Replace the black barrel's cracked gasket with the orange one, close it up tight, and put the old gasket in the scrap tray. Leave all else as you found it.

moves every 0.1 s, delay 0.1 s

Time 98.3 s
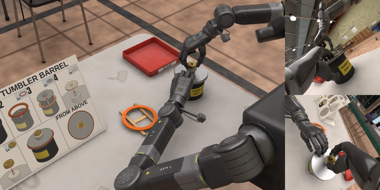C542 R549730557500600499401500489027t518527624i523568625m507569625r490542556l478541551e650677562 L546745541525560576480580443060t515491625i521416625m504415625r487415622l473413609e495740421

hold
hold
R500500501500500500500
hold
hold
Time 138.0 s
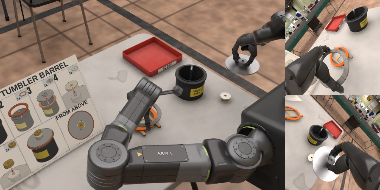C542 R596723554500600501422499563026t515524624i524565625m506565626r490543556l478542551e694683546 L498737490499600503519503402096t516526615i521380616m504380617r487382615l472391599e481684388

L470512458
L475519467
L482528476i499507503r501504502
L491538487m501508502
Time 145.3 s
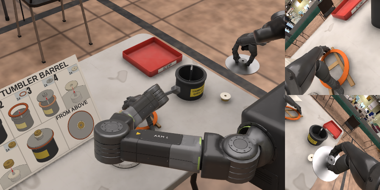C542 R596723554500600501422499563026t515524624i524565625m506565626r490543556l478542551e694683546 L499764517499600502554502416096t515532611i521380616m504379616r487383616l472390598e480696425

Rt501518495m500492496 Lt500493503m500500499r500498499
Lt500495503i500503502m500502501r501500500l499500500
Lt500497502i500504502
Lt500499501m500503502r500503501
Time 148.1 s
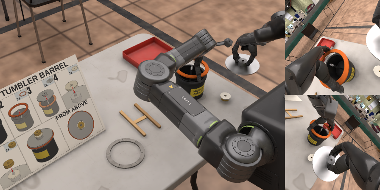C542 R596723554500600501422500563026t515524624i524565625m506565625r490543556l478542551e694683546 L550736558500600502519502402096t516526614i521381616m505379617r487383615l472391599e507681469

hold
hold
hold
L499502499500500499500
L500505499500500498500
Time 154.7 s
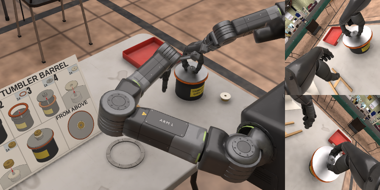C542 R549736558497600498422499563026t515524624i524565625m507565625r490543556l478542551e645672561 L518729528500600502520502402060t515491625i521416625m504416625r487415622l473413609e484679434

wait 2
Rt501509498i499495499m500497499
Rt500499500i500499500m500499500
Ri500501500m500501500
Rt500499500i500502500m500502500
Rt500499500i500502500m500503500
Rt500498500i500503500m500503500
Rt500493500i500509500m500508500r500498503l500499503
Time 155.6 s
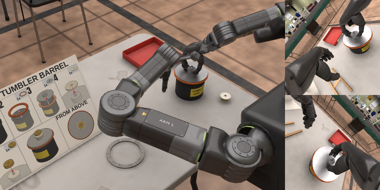C542 R549736558497600498422499563032t514521624i524568626m507569625r490543556l478542551e645672561 L518729528500600502520502402060t515491625i521416625m504416625r487415622l473413609e484679434

Rt500494500r500497504
Rt501501500i500502500m500503500r500498507l501498506
R500496499t501500500i500502500m500503500l500499504
R501492499t501497500i500505500m500506500r500500504l500500502
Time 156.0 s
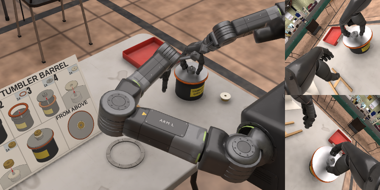C542 R549735558497600498422500563041t515518625i524574626m507575625r490540563l479539556e645672561 L518729528500600502520502402060t515491625i521416625m504416625r487415622l473413609e484679434

R501484499t500495500r500500502l500500502
R502478498r500500502l501499503
R508476496r500500502e510487496
R517479494e517490496
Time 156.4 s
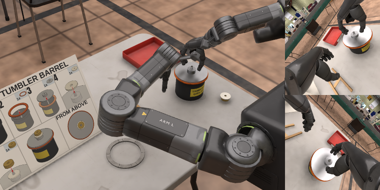C542 R550728557497600498422499563052t515514625i524580626m507581625r490540565l479539559e647668560 L518729528500600502520502402060t515491625i521416625m504416625r487415622l473413609e484679434

R529486490501500500500
R540494486
R546502484501500499500
R547507484501500499500
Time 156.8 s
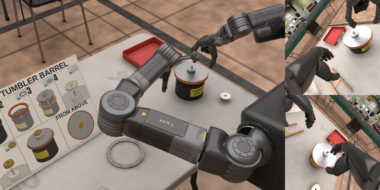C542 R564726553497600499422498563052t515513625i524580626m507581625r490540566l479539560e661669558 L518729528500600502520502402060t515491625i521416625m504416625r487415622l473413609e484679434

R544516485502500499500
R539525486e533517493
R532534488
R524538491
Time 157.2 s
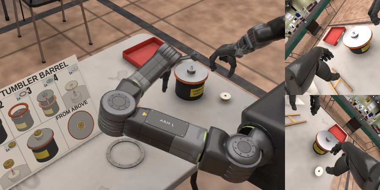C542 R580735548498600501422498563052t515513625i524580626m507581625r490540566l479539560e675676556 L518729528500600502520502402060t515491625i521416625m504416625r487415622l473413609e483679434

R516539493501500499500
R510537496
R504529497
R502521498
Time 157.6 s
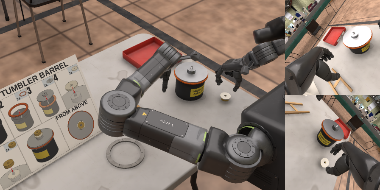C542 R584750546499600502422498563052t515513625i524580626m507581625r490540566l479539560e677684556 L518729528500600502520502402060t515491625i521416625m504416625r487415622l473413609e484679434

R500510499 L500499499
R500504499
R500500499e500497501
Re499496500 Le501497501
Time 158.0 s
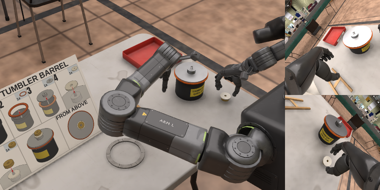C542 R585753546498600502422498563052t515513625i524580626m507581625r490540566l479539560e677685557 L518729528500600502520502402060t515491625i521416625m504416625r487415622l473413609e483679434

hold
hold
R500503499
R499508500
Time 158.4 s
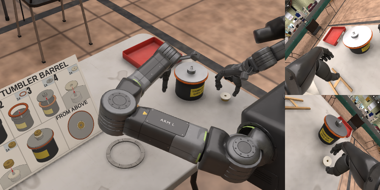C542 R585753546498600502422498563052t515513625i524580626m507581625r490540566l479539560e676684557 L518729528500600502520502402060t515491625i521416625m504416625r487415622l473413609e484678434

R499512500
R499514500
R500511499
R500507499
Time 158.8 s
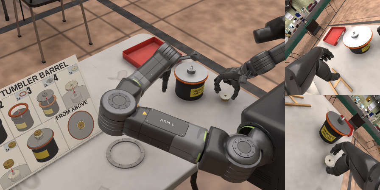C542 R584759547499600502422498563052t515513625i524580626m507581625r490540566l479539560e675687558 L518729528500600502520502402060t515491625i521416625m504416625r487415622l473413609e484678434

R500502499500499501500
R500500499
R500499499500500500500
R500499499t500503500i500497500m500497500
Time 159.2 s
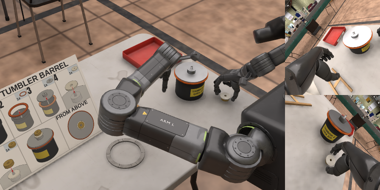C542 R584760546498600501422498562052t515513625i524580626m507581625r490540566l479539560e675687558 L518729528500600502520502402060t515491625i521416625m504416625r487415622l473413609e484678434

Rt500509500i500491500m500491500
Rt500512500i500488500m500488500
Rt500512500i500487500m500488500
Rt500501500i500495500m500491500
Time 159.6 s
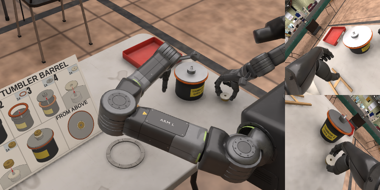C542 R584760547498600501422498562036t515520625i524571626m507571626r490540566l479539560e675687558 L518729528500600502520502402060t515491625i521416625m504416625r487415622l473413609e484678434

Rt501504499i499498499m500499499
Rt501511497i499497498m499499498r500500497l500501498
Rt501516497i499496499m499499498l501500497
Rt501513497i499494498m500496498r500500497l501500497
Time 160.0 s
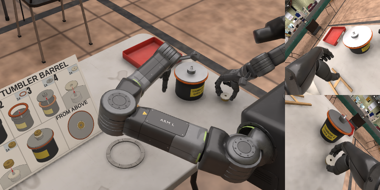C542 R584760547498600501422498562035t515521624i524572626m506572625r490540564l479539558e675687558 L518729528500600502520502402060t515491625i521416625m504416625r487415622l473413609e484678434

Ri499492498m500493498r500500497l501501497
Ri499491498r500500497l501500497
Rt501512498i499492499r500500497l500500498
Rm500495499r500500497l500500498
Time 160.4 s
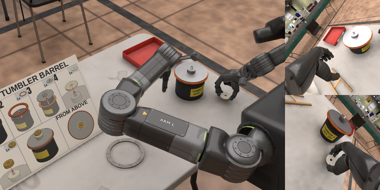C542 R584760547498600501422498562035t515521624i524571625m506571625r490540561l479539554e675687558 L518729528500600502520502402060t515491625i521416625m504416625r487415622l473413609e484678434

hold
R500495499r500501497l500501498
R500490499
R500480499
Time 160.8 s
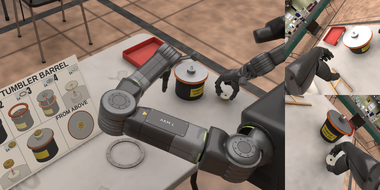C542 R584758547498600501422498562035t515521624i524571626m506571625r491541557l479540552e676687557 L518729528500600502520502402060t515491625i521416625m504416625r487415622l473413609e484678434

R500470499r499501499l500501499
R499461499e507483496
R496456500e503480497
R490453502r500501499l500501499e497479498
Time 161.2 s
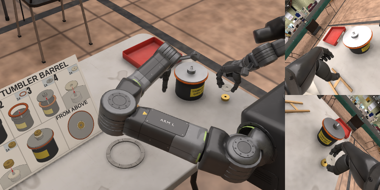C542 R584745547498600501422498562035t515521624i524571626m506571625r490542557l478541551e678681556 L518729528500600502520502402060t515491625i521416625m504416625r487415622l473413609e484678434

R483451504e488475500
R476454506
R469458509
R462468511
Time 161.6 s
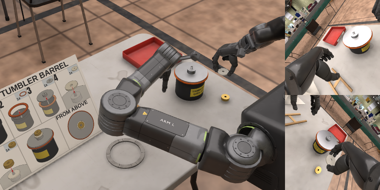C542 R575727550498600501422498562035t515521624i524571626m506571625r490542556l478542551e671671556 L518729528500600502520502402060t515491625i521416625m504416625r487415622l473413609e484678434

R455479513
R451489513e452483505
R452494513
R461497511
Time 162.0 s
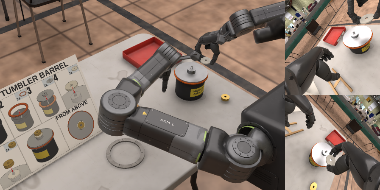C542 R556721555499600501422499562035t515521624i524571626m506571625r490542556l478542550e653664558 L518729528500600502520502402060t515491625i521416625m504416625r487415622l473413609e484678434

R474499507
R486500504
hold
hold
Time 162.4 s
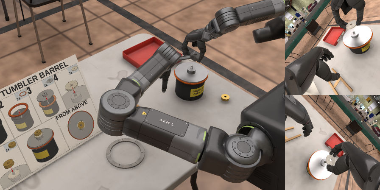C542 R549721558499600501422498562035t515521624i524571626m506571625r490542556l478542550e646664559 L518729528500600502520502402060t515491625i521416625m504416625r487415622l473413609e484678434

hold
hold
R501504500500500501500
R501510500
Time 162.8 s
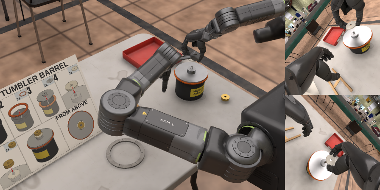C542 R549722558498600501422497562035t515521624i524571626m506571625r490542556l478542550e647665559 L518729528500600502520502402060t515491625i521416625m504416625r487415622l473413609e484678434

R501514500
R500514499
R500513499
R500510499
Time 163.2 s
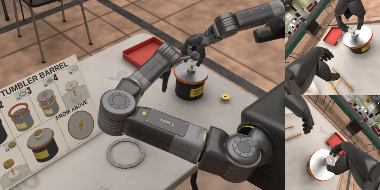C542 R549728558498600501422497562035t515521624i524571626m506571625r490542556l478542550e646668560 L518729528500600502520502402060t515491625i521416625m504416625r487415622l473413609e484678434

R501506499
hold
hold
hold
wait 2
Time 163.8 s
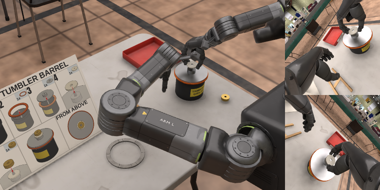C542 R549729558498600501422497562035t515521624i524571626m506571625r490542556l478542550e646669560 L518729528500600502520502402060t515491625i521416625m504416625r487415622l473413609e484678434

R500500499
R500501499
R500502498
R500502498e498497499
R500502499e497497499
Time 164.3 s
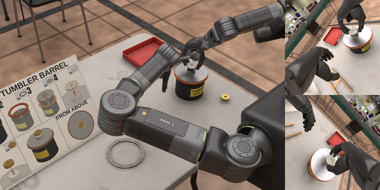C542 R549730558498600501422497562035t515521624i524571626m506571625r490542556l478542550e646669560 L518729528500600502520502402060t515491625i521416625m504416625r487415622l473413609e484678434

R500502499e498500500
R500503499
R501506499
R500505499
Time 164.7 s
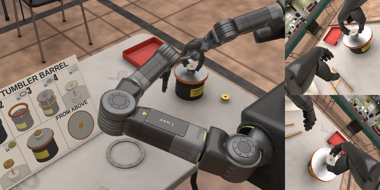C542 R549732558498600501422497562035t515521624i524571626m506571625r490542556l478542550e645669560 L518729528500600502520502402060t515491625i521416625m504416625r487415622l473413609e484678434

R500504499
hold
R501500499
hold
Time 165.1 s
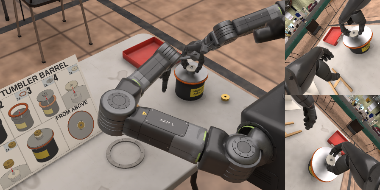C542 R549734558497600501422497562035t515521624i524571626m506571625r490542556l478542550e645670561 L518729528500600502520502402060t515491625i521416625m504416625r487415622l473413609e484678434

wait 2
R500498499t500506499i499496499m500497499
R500497499t499500500i500499500m500499500
Rt500499500i500501500m500501500
Rt500499500i500502500m500502500
Rt501499500i500503500m500503500
